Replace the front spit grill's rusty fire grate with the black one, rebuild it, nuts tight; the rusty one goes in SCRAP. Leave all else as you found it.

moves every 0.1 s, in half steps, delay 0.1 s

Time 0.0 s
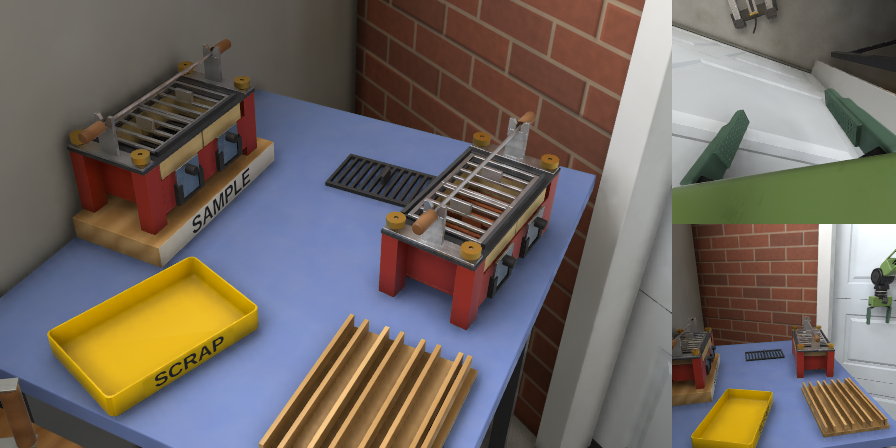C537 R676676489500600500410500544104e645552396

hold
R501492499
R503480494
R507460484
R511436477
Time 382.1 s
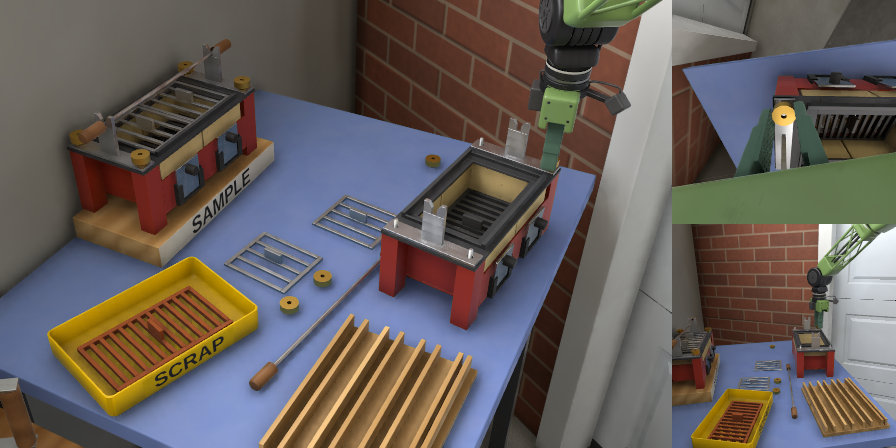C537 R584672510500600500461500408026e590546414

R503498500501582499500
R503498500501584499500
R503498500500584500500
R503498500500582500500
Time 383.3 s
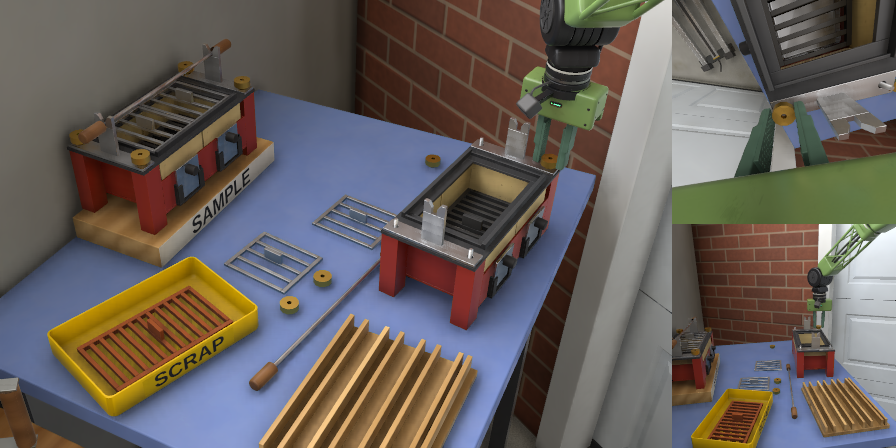C537 R584673511500600500423500564026e591546414

R501498499499582499500
R501498499499582499500
R501498499500580500500
R501498499500580500500
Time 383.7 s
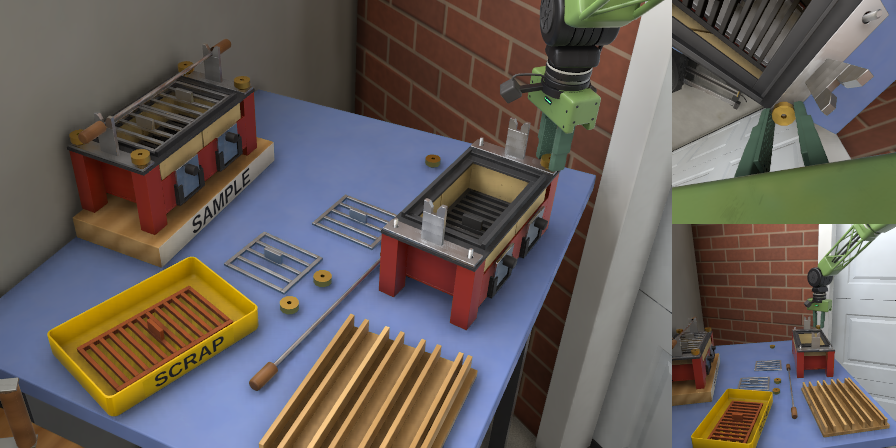C537 R584673510500600500468500595026e591546414

R501498499499580499500
R501498499499580499500
R500498500500582500500
R500498500500582500500
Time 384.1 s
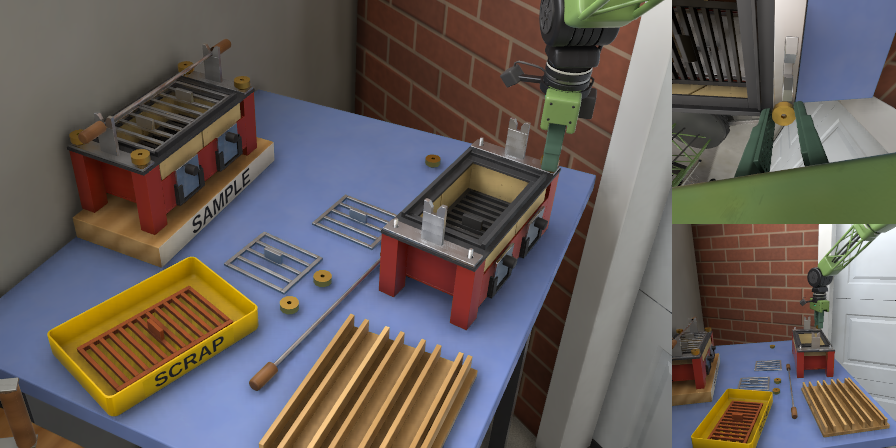C537 R584673510500600500535500594026e590546414

R500498500500580500500
R501498499500580500500
R503498500500580500500
R501498501500564500500
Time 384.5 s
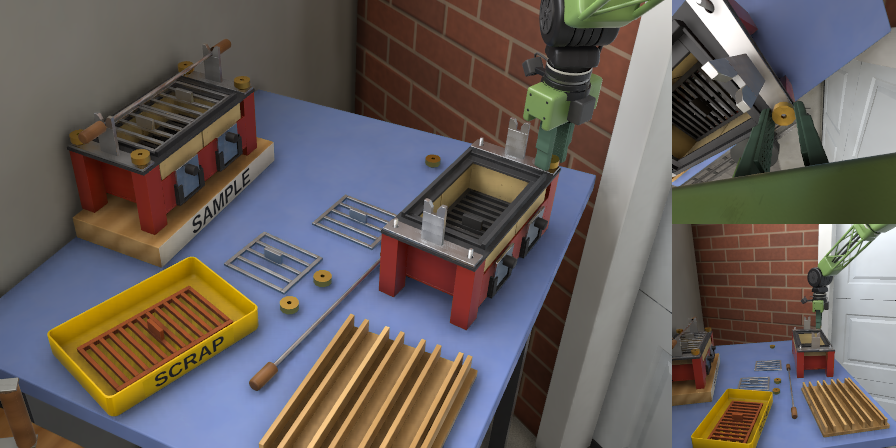C537 R584673510500600500583500555026e590546414

R500498500500532500500
R500498500500510500500
hold
hold
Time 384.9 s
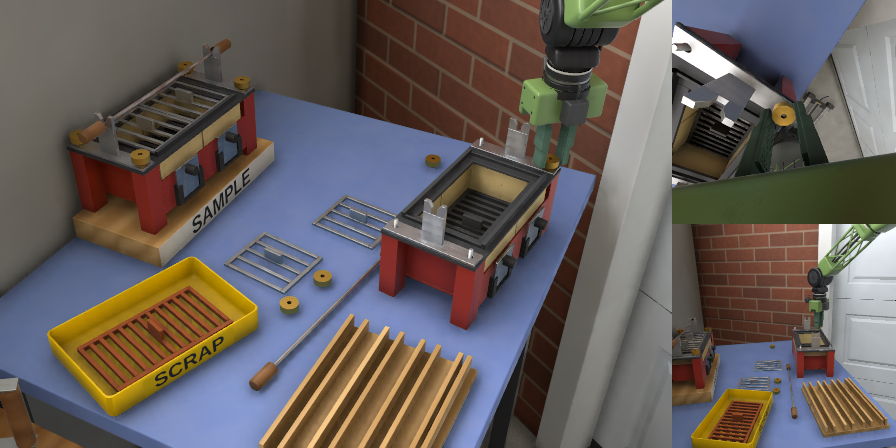C537 R584673510500600500596500528026e590546414

R503498500500498500510
R503498500500498500507
hold
hold
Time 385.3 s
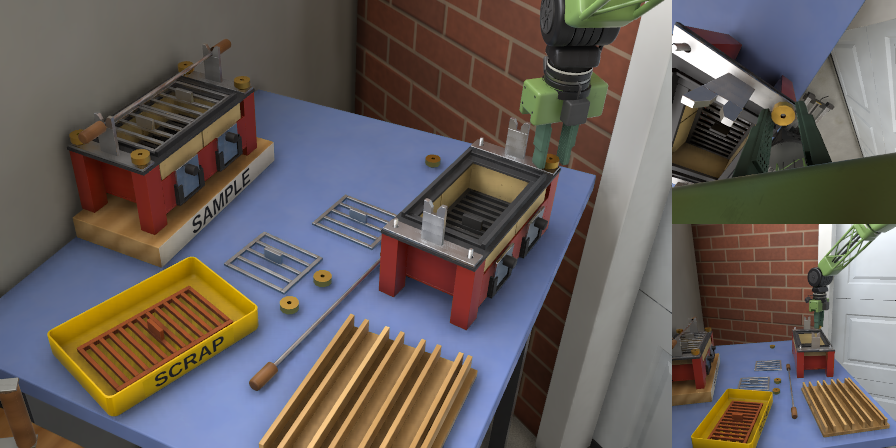C537 R584672510500600500596500528034e591546414

R499502501500484500500
R500500500500452500500
R499500499500428500500
R500500500500420500500
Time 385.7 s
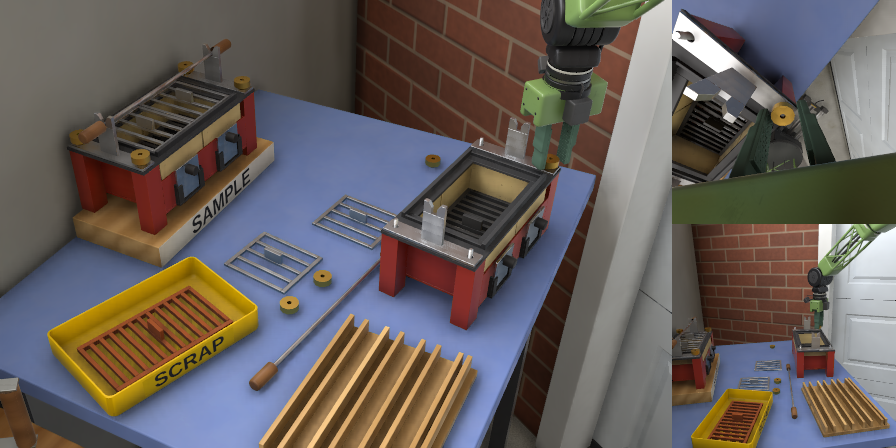C537 R584672510500600500590500544033e591546414

R500500500500420500500
R500500500500420500500
R500500500500420500500
R500502500500420500500
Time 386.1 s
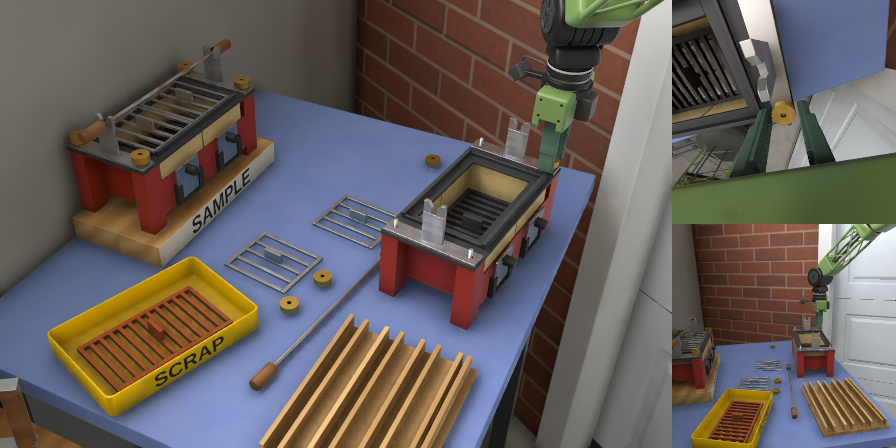C537 R584672510500600500548500588033e591545414

R500500500500420500500
R500498500500420500500
R500500500500420500500
R500500500500420500500
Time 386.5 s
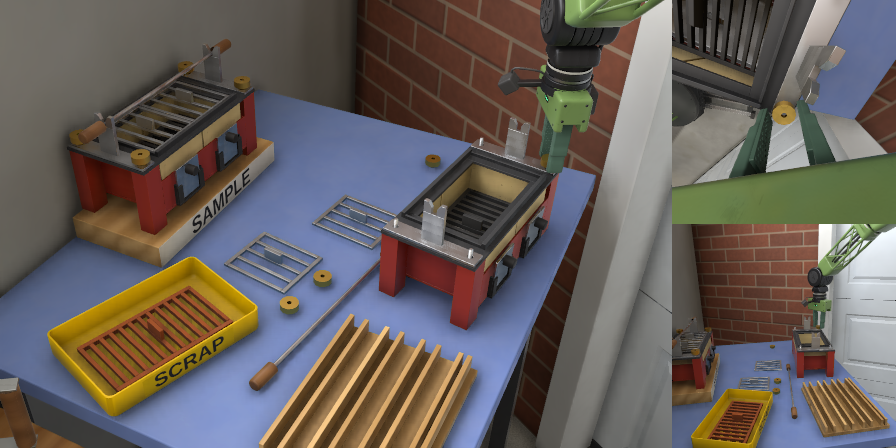C537 R584672510500600500496500600033e591546414

R500500500500420500500
R500500500500418500500
R500500500500418500500
R500500500499420499500
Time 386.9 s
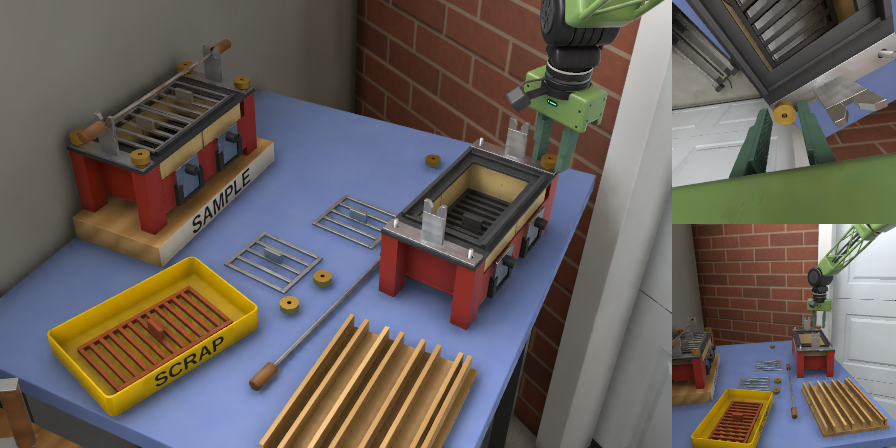C537 R584672510500600500433500574033e591546414

R500500500499420499500
R500500500500420500500
R500500500500420500500
R500500500500420500500
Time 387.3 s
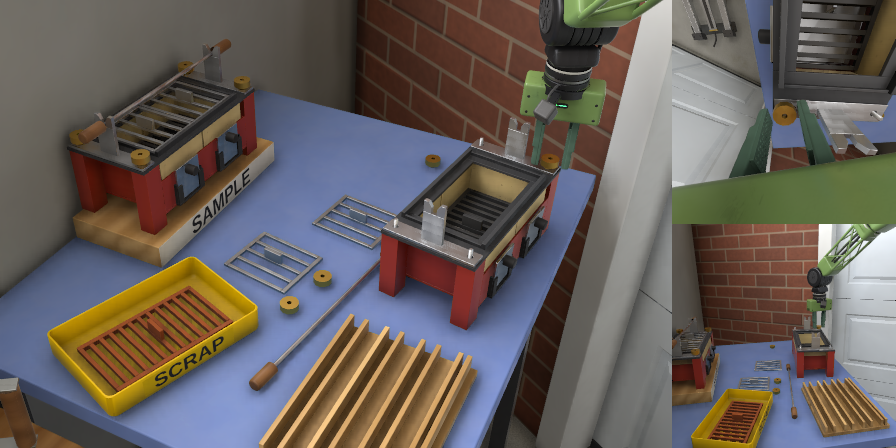C537 R584672510500600500402500521033e590546414

R500500500500420500500
R500498500500420500500
R500500500499420501500
R500502500499420501500
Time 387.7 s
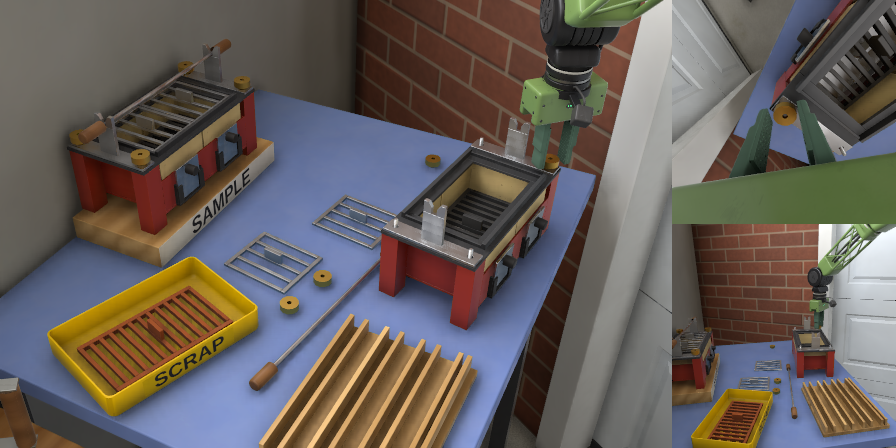C537 R584672510500600500408500461033e590545414

R500500500500418500500
R500500500500418500500
R500500500500420500500
R500500500500420500500
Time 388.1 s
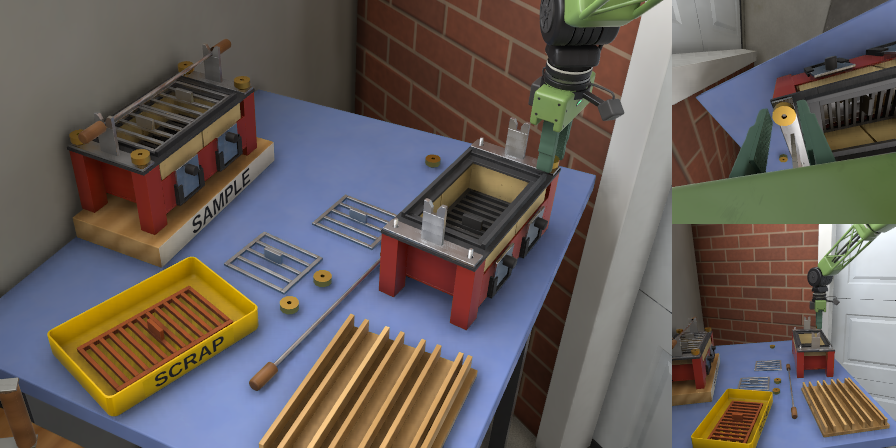C537 R584672510500600500448500414033e591546414

R500498500500420500500
R500500500500420500500
R500502500500420500500
R500500500500420500500
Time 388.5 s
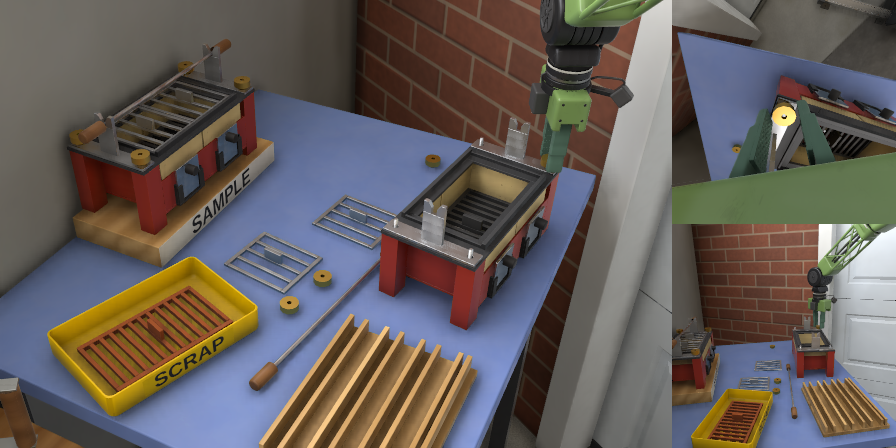C537 R584672510500600500499500400033e590546414

R500500500500420500500
R500500500500420500500
R500500500500418500500
R500500500500418500500
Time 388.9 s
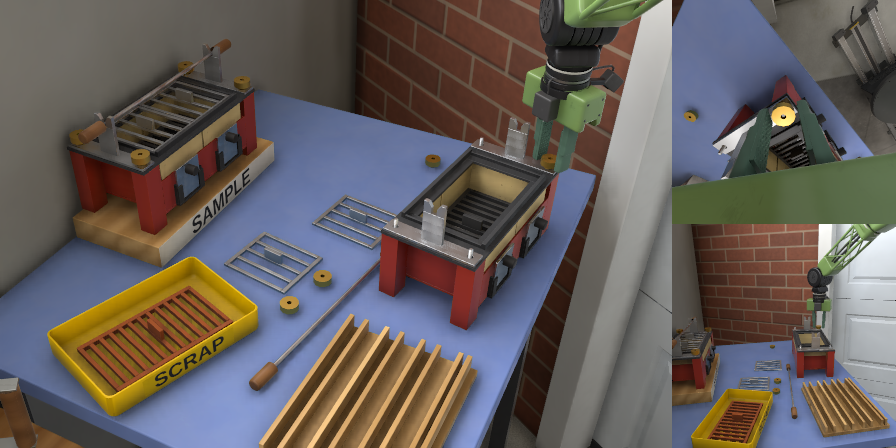C537 R584672510500600500557500418033e590546414

R500500500500420500500
R500500500500420500500
R500500500500442500500
R500500500500474500500
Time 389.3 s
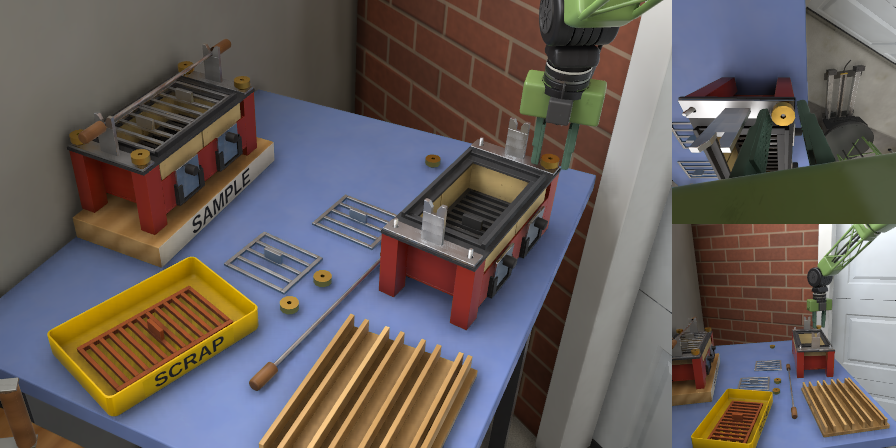C537 R584672510500600500597500474033e590546414

hold
R500500500500500500467
hold
hold
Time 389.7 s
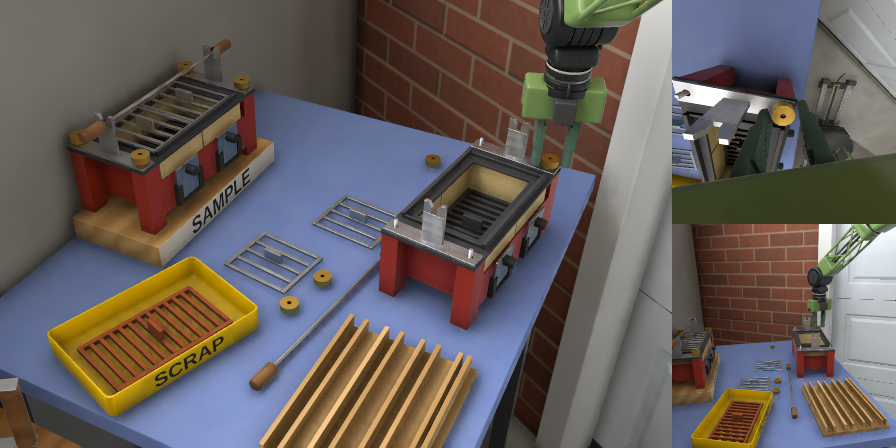C537 R584672510501600500599499486033e590546414

hold
hold
R501498499500522500500
R501498499500556500500
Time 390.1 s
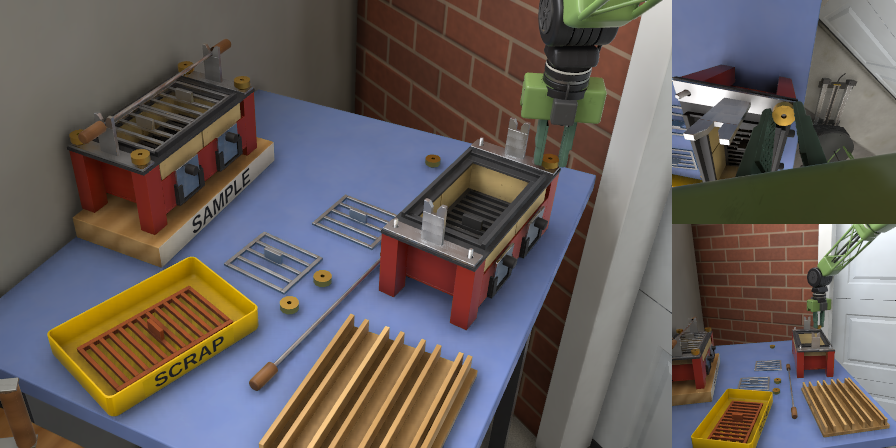C537 R584673510500600500599500485025e590546414

R501498499500576500500
R503498500500580500500
R503498500500582500500
R501498499500582500500
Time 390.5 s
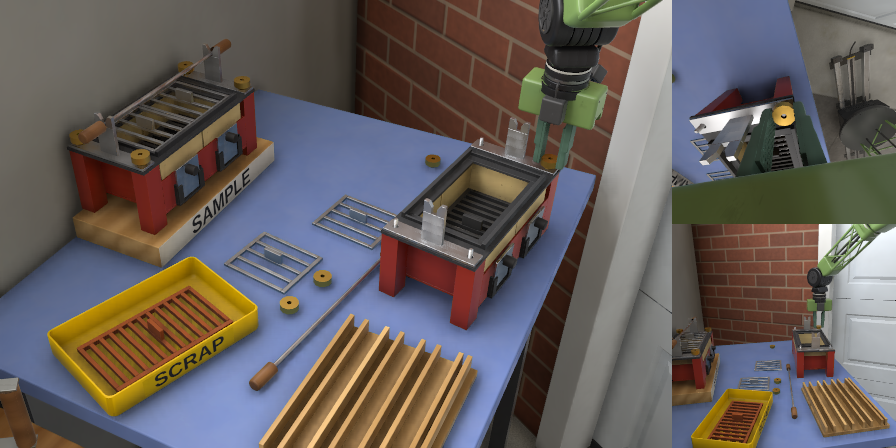C537 R584673510500600500580500440024e590546414

R501498499500582500500
R503498500500582500500
R503498500500582500500
R503498500500582500500
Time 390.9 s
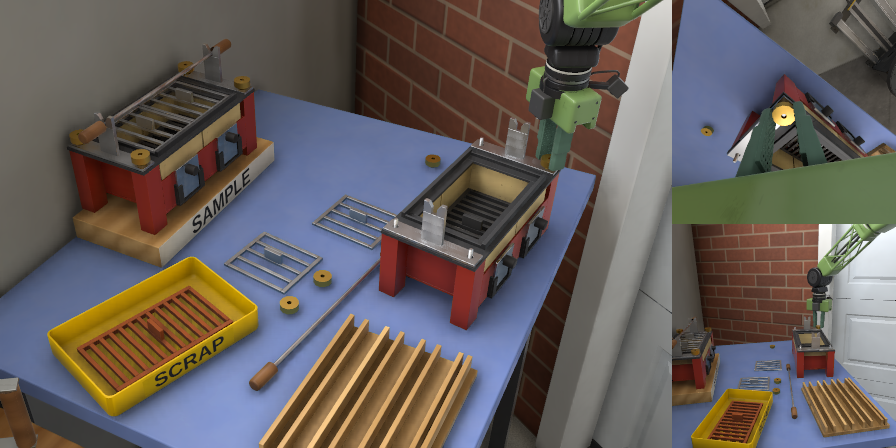C537 R584673510500600500530500405024e590546414

R503498500500582500500
R503498500500582500500
R503498500501584499500
R503498500501584499500
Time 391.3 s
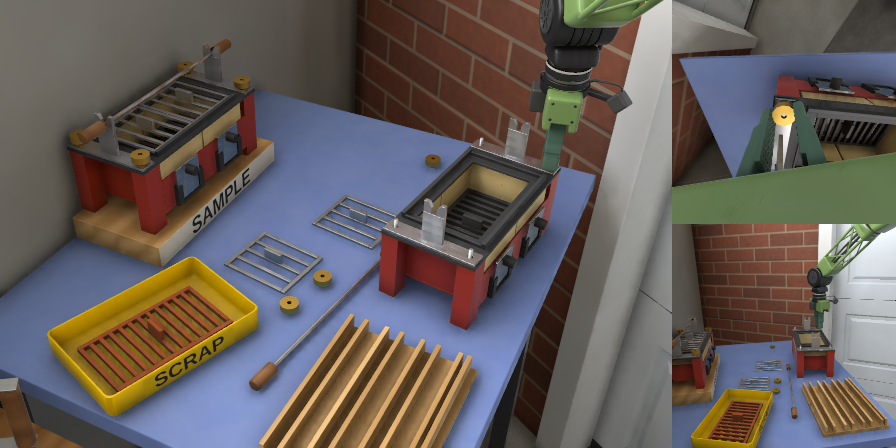C537 R584673510500600500470500405024e590546414

R503498500500582500500
R503498500500582500500
R503498500500582500500
R501498499500582500500
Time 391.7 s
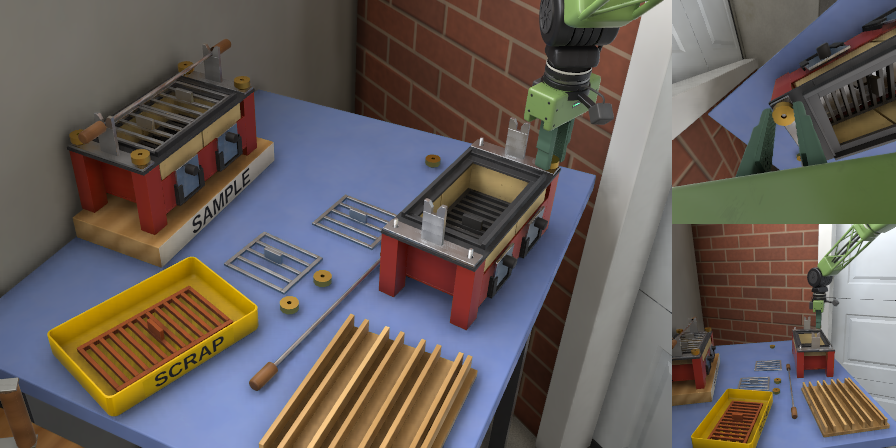C537 R584673510500600500420500440024e590546414

R501498499500582500500
R503498500500582500500
R503498500499582499500
R503498500499582499500
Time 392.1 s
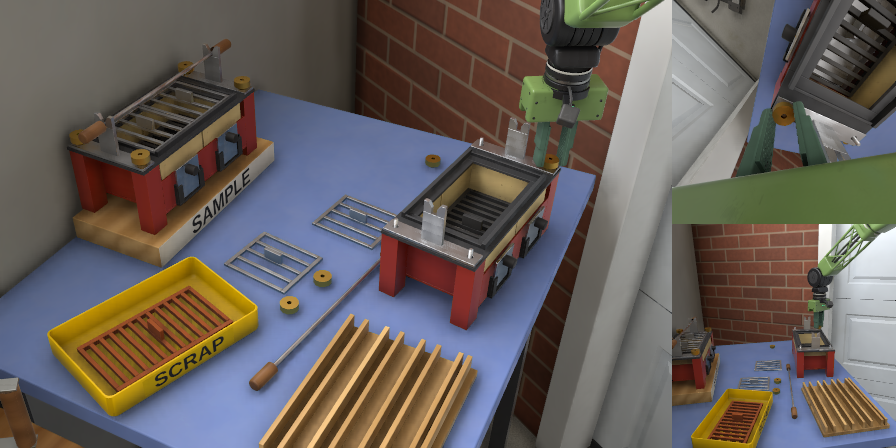C537 R584673510500600500400500498024e591546414

R501498499501582499500
R501498499501582499500
R501498499500582500500
R501498499500582500500
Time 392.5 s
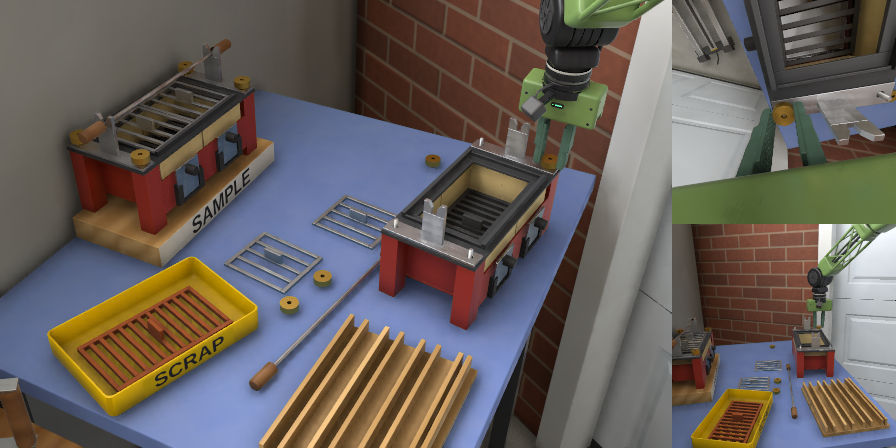C537 R584673510500600500417500556024e590546414

R501498499500582500500
R501498499500582500500
R501498499500582500500
R501498499500582500500
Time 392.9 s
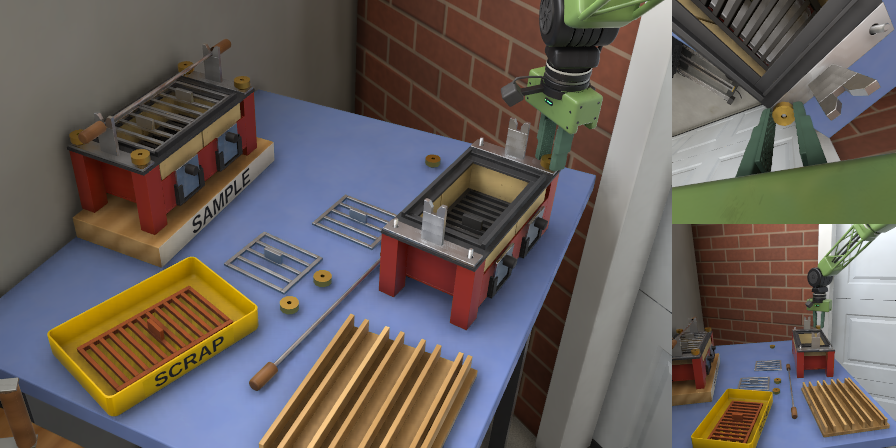C537 R584673510500600500458500591024e590546414

R501498499500584500500
R501498499500584500500
R501498499500582500500
R501498499500582500500
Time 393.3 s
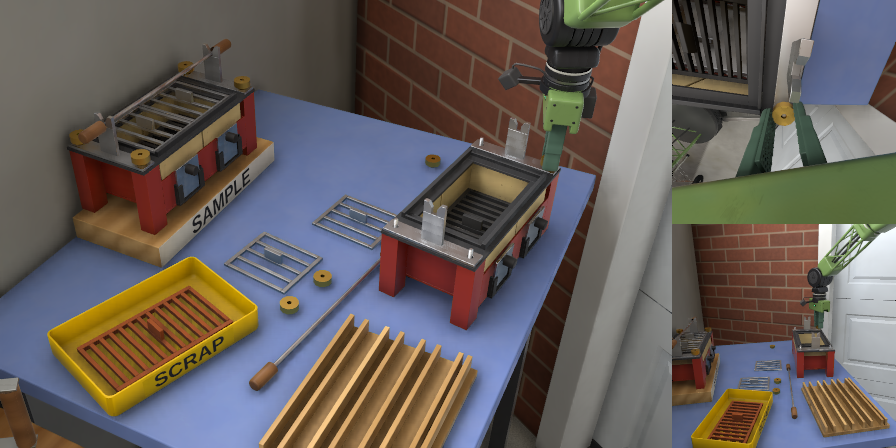C537 R584673510500600500527500596024e590546414

R501498499500582500500
R501498499500582500500
R501498499500582500500
R501498499500580500500
